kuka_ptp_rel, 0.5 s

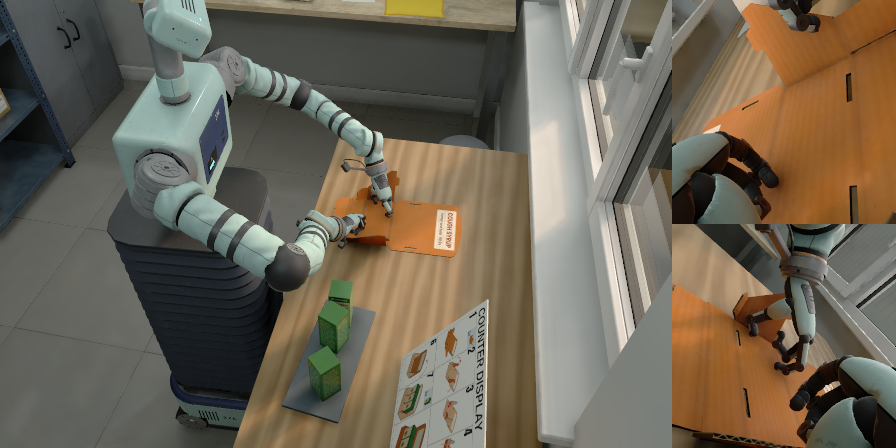R joints 72 39 -101 109 12 -41 97, 406 20 36, 16 20 -97, 60 76 26, 32, tips 13 9 91, 13 70 91, 5 37 63. L joints 33 45 -44 94 78 -59 1, 471 165 1, 0 1 -100, -60 80 1, 31, tips 13 -9 91, 13 -69 91, 5 -37 63. Torso joints 323. Base. Camera 520 -1026 1161, -11 69 -71, 99 13 -2

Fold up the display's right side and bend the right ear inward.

R: PTP_REL {A1 -0.97, A2 -6.86, A3 0.58, A4 -4.52, A5 0.36, A6 -3.47, A7 1.91}
R: GRIP(31.6)
L: PTP_REL {A1 0.00, A2 -0.06, A3 -0.03, A4 -0.06, A5 -0.05, A6 0.01, A7 0.00}
L: GRIP(36.4)
L: SET_index({index_x 0.0, index_y -1.4, index_z -0.9})
